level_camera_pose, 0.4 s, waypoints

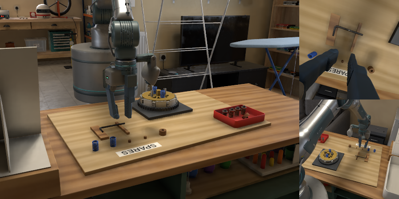R -69 343 881, 0 100 0, 87 0 50, 29. Base. Camera 431, 0 32 95, 100 -1 0
R483586470500600500587500550029 B500500500

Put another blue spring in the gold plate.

R477592452500600499587500550029
